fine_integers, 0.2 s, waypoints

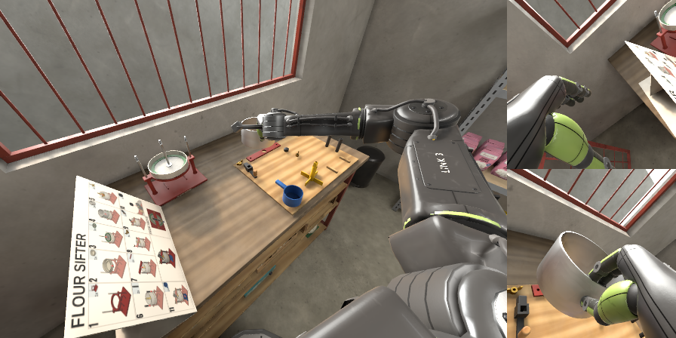R 638 -320 256, 36 -13 -92, 85 -36 38, 0, tips 15 39 124, 24 53 124, 6 54 125, -10 42 56, -21 41 51. L 376 344 415, 1 0 -100, -98 -17 -1, 96, tips 15 12 123, 21 -106 124, 4 -106 125, -13 -107 122, -28 -104 102. Base. Head -25 42. Camera 99 -35 640, 67 -31 -67, -42 -91 0
63797,-31966,25561,23370,15566,3407,0,1452,3878,12361,2364,5270,12448,615,5425,12510,-965,4218,5613,-2147,4081,5107,37569,34448,41508,-24028,20142,-157,9600,1505,1199,12309,2110,-10567,12423,401,-10621,12530,-1254,-10690,12154,-2814,-10438,10221,0,0,0,-4350,7325

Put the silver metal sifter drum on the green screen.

66302,-22598,27785,21704,17754,4069,0,1708,5845,11559,2120,4269,12003,527,4332,11901,-973,4233,5575,-2109,4085,5115,37543,34514,41490,-24035,20147,-174,9600,1501,1195,12310,2112,-10563,12425,401,-10616,12531,-1257,-10692,12153,-2816,-10435,10223,-12,31,-9,-4355,7325
